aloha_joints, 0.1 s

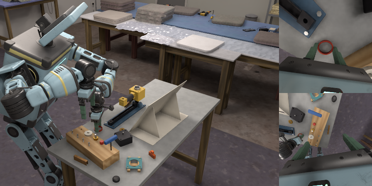R joints 131 62 -90 114 -74 102 -126, 419 -305 315, 0 0 -100, 0 -100 0, 110. L joints 91 8 -97 100 68 -85 98, 366 -38 19, 1 0 -100, 5 -100 0, 49. Torso joints 452. Base. Camera 854 -1395 1042, -15 86 -48, 98 19 2
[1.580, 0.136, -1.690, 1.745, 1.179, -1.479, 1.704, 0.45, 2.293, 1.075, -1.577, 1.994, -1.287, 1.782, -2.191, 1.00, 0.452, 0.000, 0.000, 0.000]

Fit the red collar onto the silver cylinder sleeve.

[1.621, 0.140, -1.658, 1.784, 1.224, -1.517, 1.721, 0.39, 2.294, 1.075, -1.576, 1.994, -1.287, 1.782, -2.191, 1.00, 0.451, 0.000, 0.000, 0.000]
